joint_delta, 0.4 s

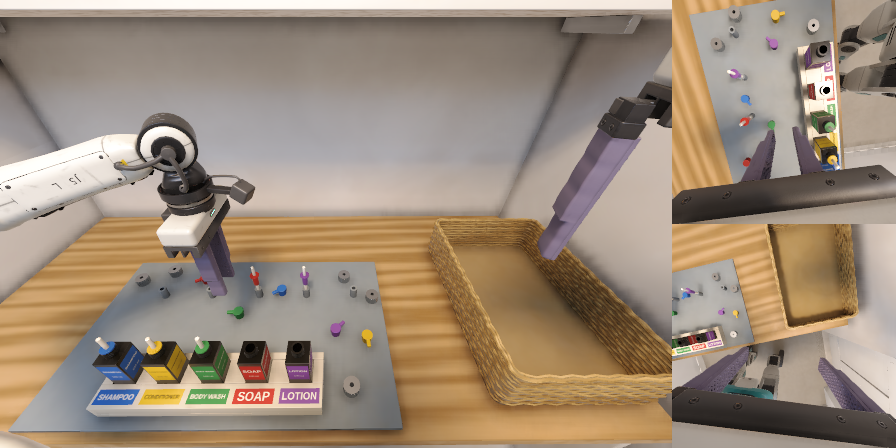R joints 140 36 -111 96 -50 97 -125, 405 -173 393, 0 0 -100, 0 -100 0, 128. L joints 78 72 -68 117 -88 101 -25, 383 338 186, -1 -1 -100, -94 -34 1, 32. Torso joints 399. Base. Head 20 37. Camera 152 30 562, 75 27 -60, 34 -94 0

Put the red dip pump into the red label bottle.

R500500500500501500500500 L486392482297425478394500 B500500500
